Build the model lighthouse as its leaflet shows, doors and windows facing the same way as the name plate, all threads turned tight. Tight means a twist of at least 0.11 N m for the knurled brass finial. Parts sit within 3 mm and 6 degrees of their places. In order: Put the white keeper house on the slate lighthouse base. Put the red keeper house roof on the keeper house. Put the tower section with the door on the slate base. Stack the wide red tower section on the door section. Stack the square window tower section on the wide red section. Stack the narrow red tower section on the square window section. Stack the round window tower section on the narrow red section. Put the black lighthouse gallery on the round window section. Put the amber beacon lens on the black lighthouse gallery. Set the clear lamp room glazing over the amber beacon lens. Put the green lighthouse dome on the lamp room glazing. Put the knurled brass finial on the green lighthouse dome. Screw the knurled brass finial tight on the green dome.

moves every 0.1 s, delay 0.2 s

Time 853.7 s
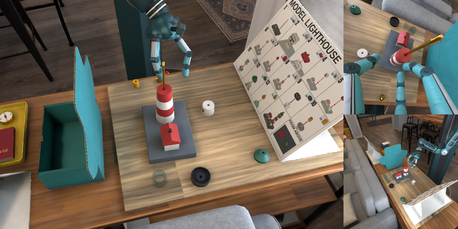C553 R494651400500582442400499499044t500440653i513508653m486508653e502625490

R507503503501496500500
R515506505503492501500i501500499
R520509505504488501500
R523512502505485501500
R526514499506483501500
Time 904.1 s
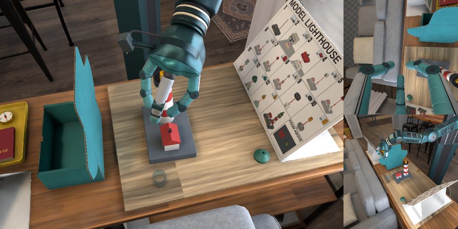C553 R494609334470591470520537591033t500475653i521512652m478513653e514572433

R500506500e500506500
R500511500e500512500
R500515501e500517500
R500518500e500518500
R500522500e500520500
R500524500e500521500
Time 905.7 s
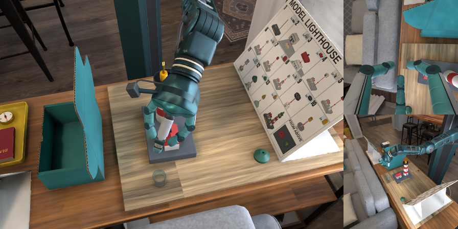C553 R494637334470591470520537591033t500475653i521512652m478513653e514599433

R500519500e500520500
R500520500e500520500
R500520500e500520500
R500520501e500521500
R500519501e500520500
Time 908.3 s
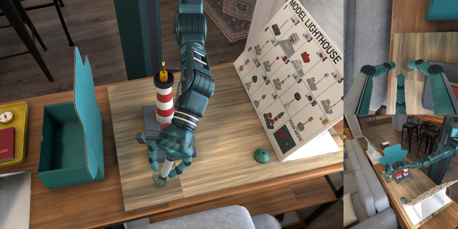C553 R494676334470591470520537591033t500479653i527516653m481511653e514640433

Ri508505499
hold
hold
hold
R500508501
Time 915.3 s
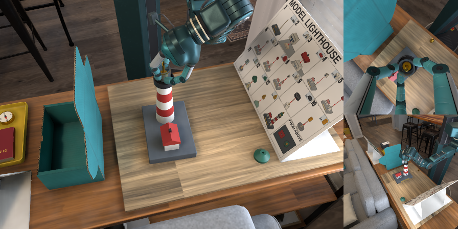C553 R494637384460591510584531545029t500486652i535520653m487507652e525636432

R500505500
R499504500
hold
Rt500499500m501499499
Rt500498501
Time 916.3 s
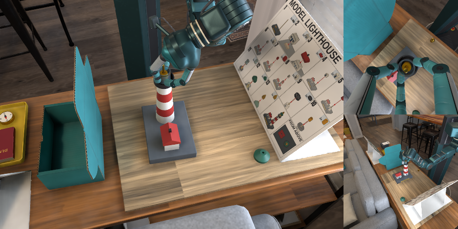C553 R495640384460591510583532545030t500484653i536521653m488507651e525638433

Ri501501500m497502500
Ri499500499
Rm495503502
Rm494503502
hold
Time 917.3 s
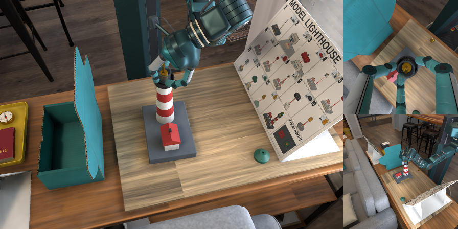C553 R494640384460591510583531545039t500480652i540523653m485509650e525638433

R510479495
R509480495i501500500m501499501
R505488497
R501496499i501501499
hold
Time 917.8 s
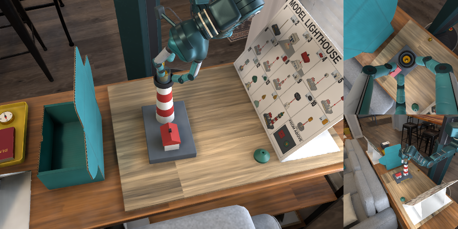C553 R498631382460591511583531545042t500480652i541523653m482511652e527630431

hold
R507504497501496499500t500498501i495497500m498501500
R515509493501492497500i490494500
R522513490502489496500t500498500i490494500
R526515487503487495500i489494500
R530517486503485494500i489494500
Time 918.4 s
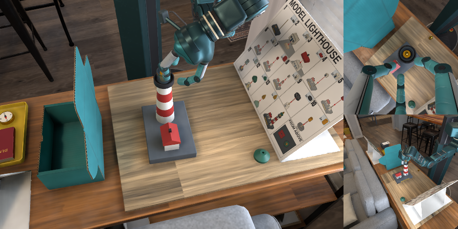C553 R503633379462592509581529552039t500479653i536521653m481511653e529629431

R532518486503484493500i489494500
R533519486503484493500t500502500i499499499m502499499
R533519487502484493500t500507498i495497497m509495496
R534519488502483493500t500499500i496498500m499500500
R535519488502483493500t500501499i495497499m503498499
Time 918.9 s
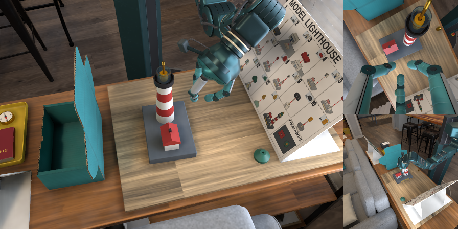C553 R520643372470595505565516574030t500479652i524514652m482511652e534630433

R534520489502483493500t500496501i497499501m495503502
R534521490501483493500i499499501m497502501
R535521490501484493500
R535521491501484493500
R536521492501484492500
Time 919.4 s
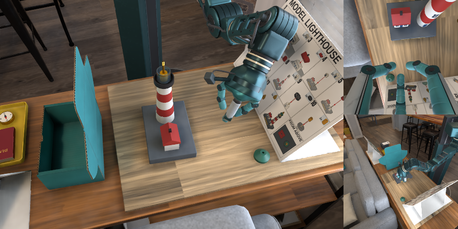C553 R539655366481598501539506592027t500478652i519511652m482511652e538633435

R535523493501484492500
R534523494500484492500
R532525495500485493500
R526526497500488494500
R520526498500491495500
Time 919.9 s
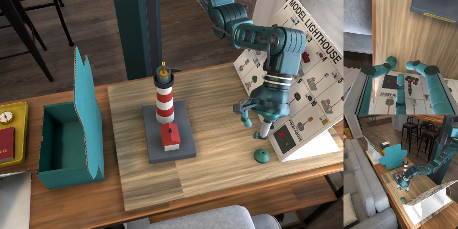C553 R559667362494600500511501599027t500478652i519511653m481511652e542634436

R510523499
R502519499
R499512500
hold
hold
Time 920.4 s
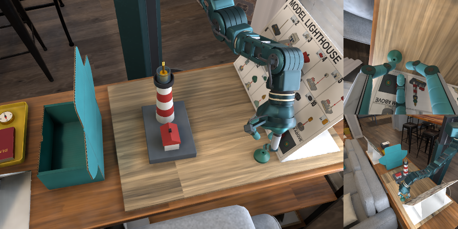C553 R566679361499600500500500600027t500478652i519511653m481511652e542638438

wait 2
Rt500482501i496498500m504498500
Rt500479502
Rt500479501
Rt500479499
Rt500484499
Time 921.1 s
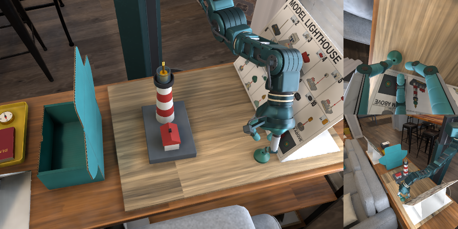C553 R566679361500600500500500600033t500465653i517510653m483510652e542639438

Rt500489499
hold
hold
hold
R500508501
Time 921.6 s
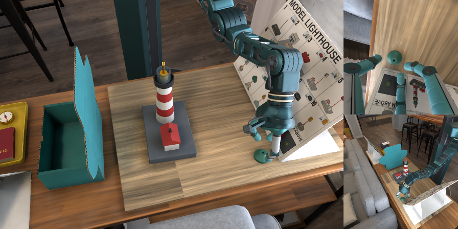C553 R566679361500600500500500600045t500443653i515509653m485509652e542639438

R501516501
R501520501
R501519500
R500516500
R499512499
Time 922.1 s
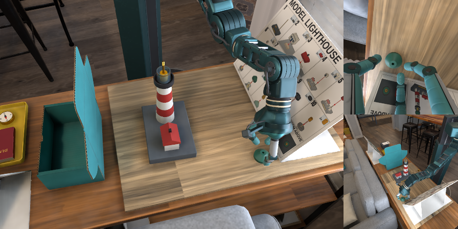C553 R566686361500600500500500600045t500443653i515509653m485509652e542641439

R499507498
R500504498
R500501498
hold
hold
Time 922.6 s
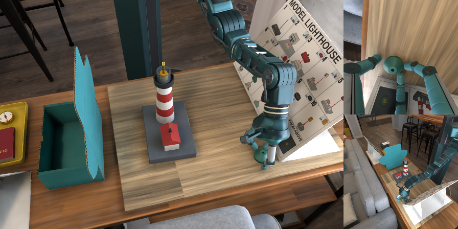C553 R566691361500600500500500600045t500443653i516509653m485509652e542642439

Rt500510499i497499500m503499500
hold
Rt500509499
Rt500506500i497499500m503499500
Rt500505501
hold
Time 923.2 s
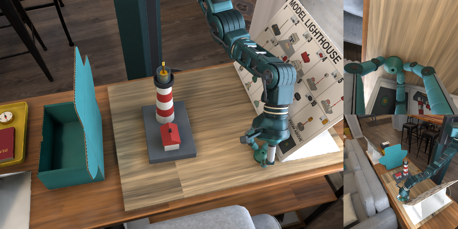C553 R566691360500600500500500600036t500452652i514508653m487508653e542642439

Ri497498500
Rm503498500
hold
Ri495497499
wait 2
R501501500
R501499500e499499501
R501495500e499495501
R500490500e499490500
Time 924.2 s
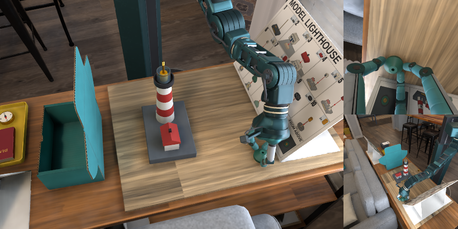C553 R565690361499600500500500600035t500453653i513507654m487507654e542642439

R500486500e499486500
R500482500e499483500
R500479500m501499499e500481500
R500477500e500480500
R500506500e500500501
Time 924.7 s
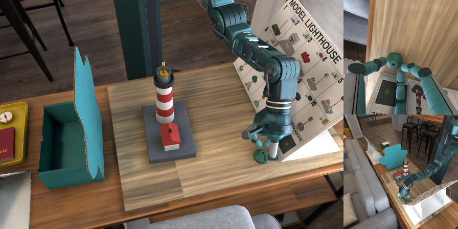C553 R566684361500600500500500600028t500456653i509505653m489506653e542636439

Re500514500
hold
hold
hold
R500497499500503497500t500513500i517510500m483510500
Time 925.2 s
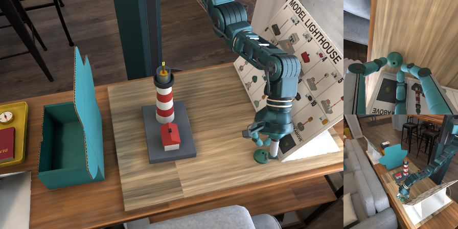C553 R566684360500600500500500600027t500456653i509505653m490506653e542635439

R501494497501507494500t500507500i523513500m479512500
R501491495502510492500t500503500i523513500m479512500
R501489494502511490500
R502489494502513489500
R502489493502514488500
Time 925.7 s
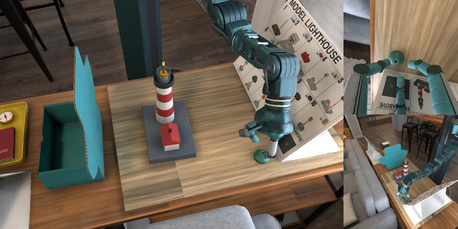C553 R566681359507600501509498600049t500464653i527516653m473516653e541632437

R502492493502515488500
R502494492501515488500
R503496492501515488500
R503496492502515489500
R503497493502515489500
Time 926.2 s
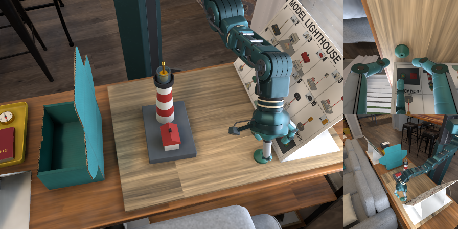C553 R568676355529596500533490594060t500462653i533519653m467519653e537627435

R503498492501516489500
R502500492501516490500
R502499492501516490500
R502500493502516490500
R502500493502516491500
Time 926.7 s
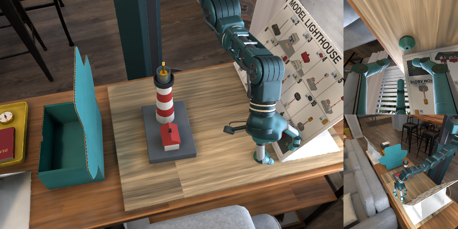C553 R570675351547588491556478580060t500462653i534519653m467519653e535625433

R502499492502516491500
R501499493502516491500
R501499493502516491500
R500499493502517491500
R500498492501517491500
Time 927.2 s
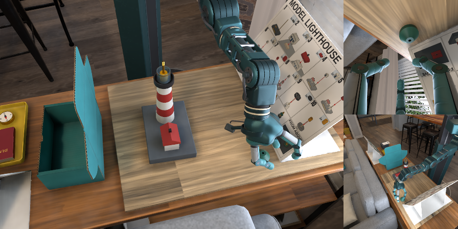C553 R571674346557579479571465561060t500462653i534519653m467519653e534625433

R500499493502516491500
R500498493502516490500
R500498493502516490500
R499499493502516491500
R499499493502517491500
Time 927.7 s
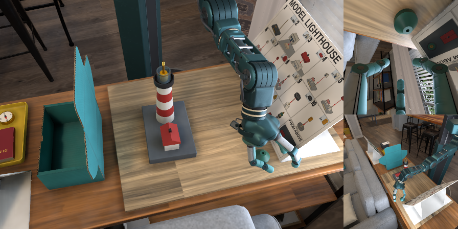C553 R572673342561569462579448533060t500462653i534519653m467519653e533627433

R499498494503517491500
R499498494503516491500
R499498494502516491500
R499498495502516491500
R498498495502516491500
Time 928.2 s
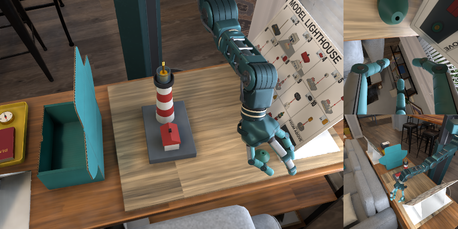C553 R571672337558561446575434506060t500462653i534519653m467519653e534627433

R498498495503516490500
R498498495503516490500
R497496495502516491500
R497497496502516491500
R497497497503516491500
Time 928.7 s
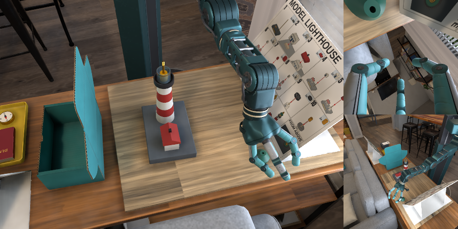C553 R570671334549554432559422482060t500462653i534519653m467519653e534627434

R497497497503516491500
R497496497502517491500
R497497498502517491500
R497497498503516490500
R496497498503516490500
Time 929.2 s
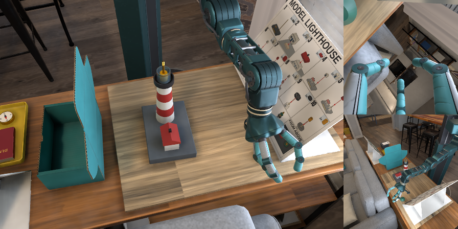C553 R568669331535550421536415463060t500462653i534519653m467519653e535627434

R496496499502515491500
R498497500501509495500
hold
hold
hold
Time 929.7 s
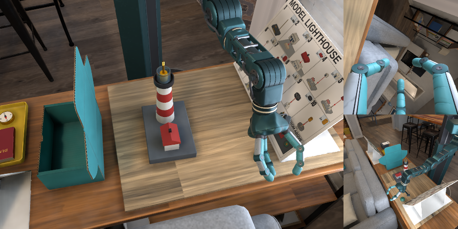C553 R566667331521549415511413452060t500462653i534519653m467519653e536627434

R499498500501507496500
R497497500502514492500
R497496500503516490500
R497496501503516490500
R497496502502516491500
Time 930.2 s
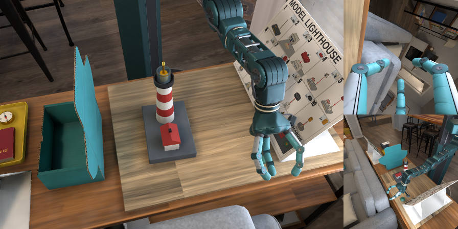C553 R565667330515549414501413450060t500462653i534519653m467519653e537626434

R498498503503516491500
R498498503503516491500
R498498503503516490500
R499499504503516490500
R499498504502516491500
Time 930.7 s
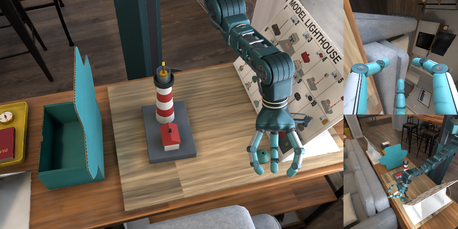C553 R563665332496553415468419451060t500462653i534519653m467519653e538625434

R500498505502516491500
R501499506503516490500
R500499506503516490500
R499499506503516491500
R500499506503516491500
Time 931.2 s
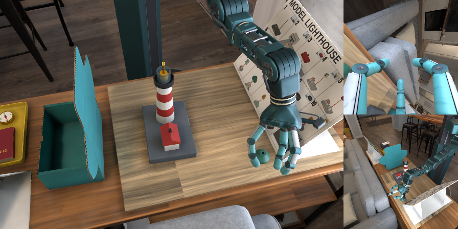C553 R562665335481560422440430461060t500462653i534519653m467519653e540624435

R501498506503516490500
R500499507503516490500
R500499507503516490500
R500499507503516490500
R501498507503516491500
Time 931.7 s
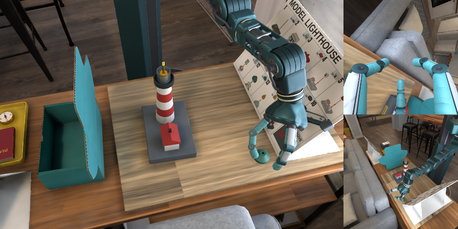C553 R562664338471569434419445479060t500462653i534519653m467519653e541622435

R501498507503515491500
R501498507503515490500
R500498507504516490500
R500498507504516490500
R501498507504516490500
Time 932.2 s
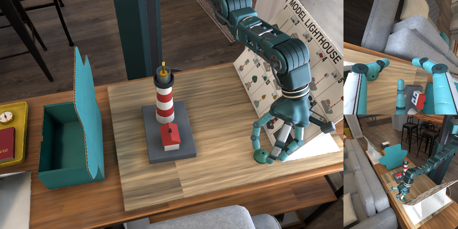C553 R562664343467578448407462503060t500462653i534519653m467519653e542621435

R501499507504516491500
R501498507503516491500
R501498507503516490500
R501499507504515490500
R501498506504515491500
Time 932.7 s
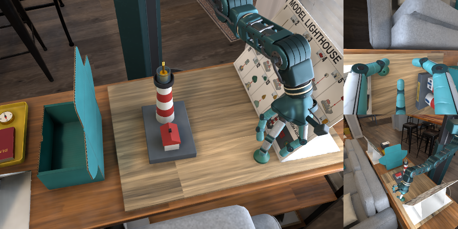C553 R562663347468588464407478529060t500462653i534519653m467519653e542618434

R502498506504516491500
R502498506504516490500
R501499506505516490500
R501499505505516491500
R502498505504515491500
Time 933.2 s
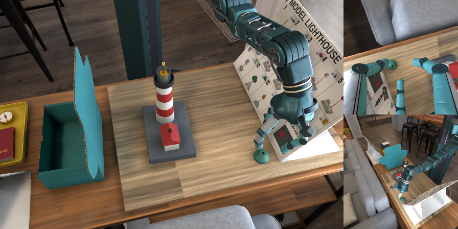C553 R563663351477595480417492555060t500462653i534519653m467519653e541618434

R503499505504515491500
R503499504505515491500
R502498504505515491500
R501498503504513492500
R501500503503511494500
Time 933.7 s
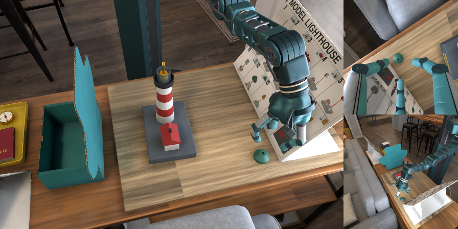C553 R565662354490599494435498576060t500462653i534519653m467519653e539616433

R502499502502508495500
R502500502502506496500
hold
R500499500501501500500
R500499500
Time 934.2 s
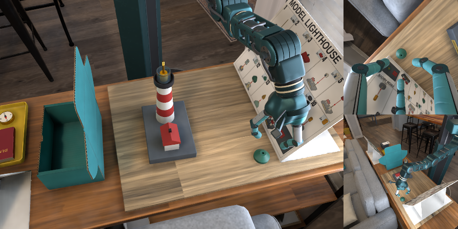C553 R566662355500600500449500586060t500462653i534519653m467519653e538616432

hold
R500501500
R500505500e499507501
R500513500e499516501
R500521500e500523500
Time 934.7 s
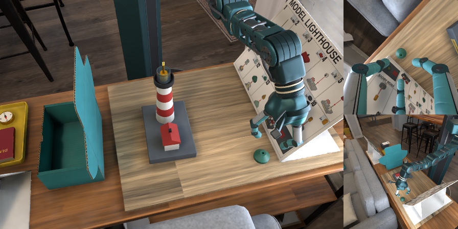C553 R566662355500600500449500586060t500462653i534519653m467519653e538615432

R500524500e500526500
R500526500e500527501
R500525500e500525500
R500521500e500522500
R500514500e500515500
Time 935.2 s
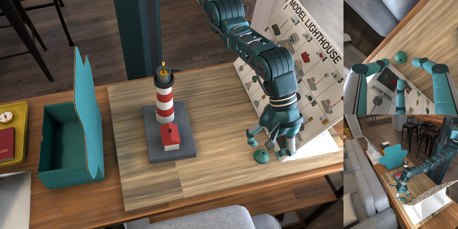C553 R566675355500600500449500586060t500462653i534519653m467519653e538627432

Re500506501
hold
hold
hold
hold
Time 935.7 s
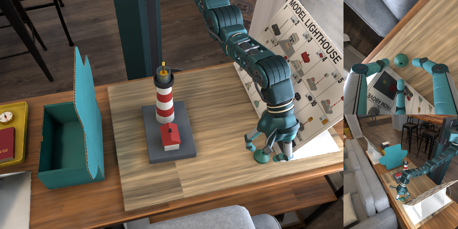C553 R566679355500600500449500586060t500462653i534519653m467519653e538633432

R500509501
R499517502499501499500
R499520501
R500520500500500500500
R500516500
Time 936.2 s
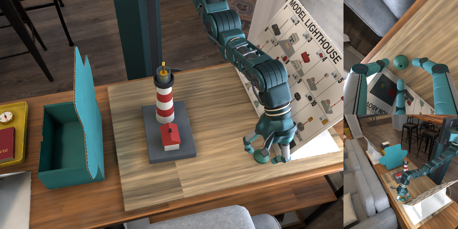C553 R566684355500600499450501586060t500462653i534519653m467519653e537637433

R500512501
R500507501
R500504500
hold
hold
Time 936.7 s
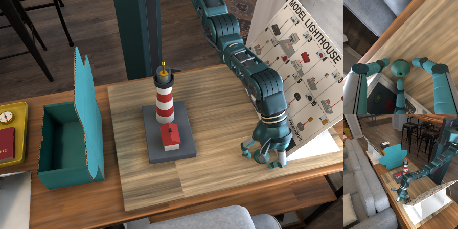C553 R566691356500600500449500586060t500462653i534519653m467519653e537641434

Rt500504500i497498500m503498500
Rt500506500i495497500m505497500
Rt500506500
Rt500506500i495497500m505497500
Rt500506500i495497500m505497500
Rt500506500i494497500m505497500
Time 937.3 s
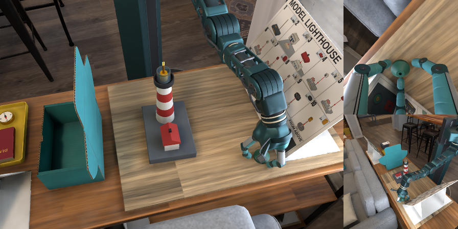C553 R565691355500600500449500586052t500467653i532518653m471517653e537641433

Rt500506500m505497500
Rt500506500i494496499m505497500
Rt500501500i493496499m501500500
Rt500504498i495497498m504498498
Rt500507497i491495497m508495497
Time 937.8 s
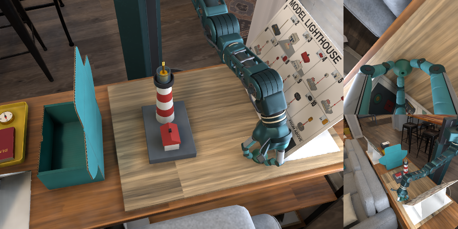C553 R565690355500600499449500586042t500474654i529517654m476514653e537641433

Rt500511496i487493495m512493495
Ri486492495m513493495
Rt500510496
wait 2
R501500500
R501497500e500495500
R501491500e500489500
R500484500e500484500
R500479501e500481500
R500474500e500478500
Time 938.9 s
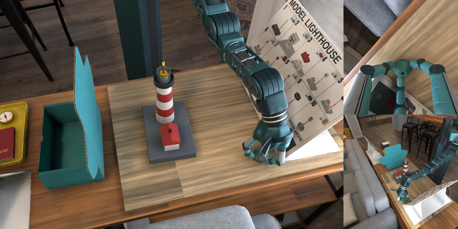C553 R566689355500600500449500586039t500476653i528516653m477513653e537638433

R500475500e500478500
R500477500e500479500
R500481500e500481500
R500483500e500482500
R500483501e500482500
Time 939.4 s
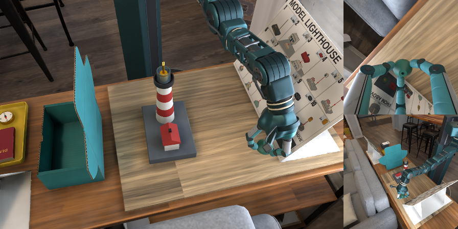C553 R566676355500600499449501586039t500476653i528516653m477513653e537627433

R500480500e500480500
R500480500e500481500
R499483500e500483500
R500482500e500482500
R500483501e500482500
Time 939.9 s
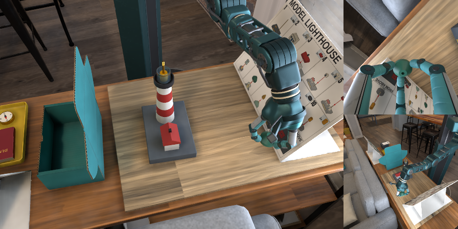C553 R566666355500600500449500586039t500476653i528516653m477513653e537617433

R500480501e500480500
R500477500e500478500
R500479500e500479500
R500481501e500480500
R500479500e500479500
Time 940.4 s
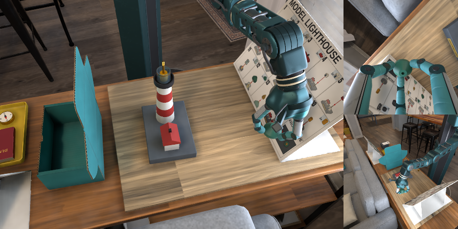C553 R566657355500600500449500586039t500476653i528516653m477513653e537606433

R500479500e500479500
R500480500e500479500
R500482500e500480500
R500485500e500482500
R500490500e500488500
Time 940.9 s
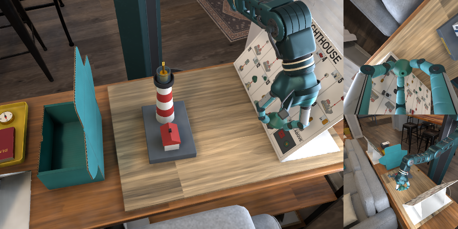C553 R566646355500600500449500586039t500476653i528516653m477513653e537595433

Re500495501
hold
hold
hold
hold
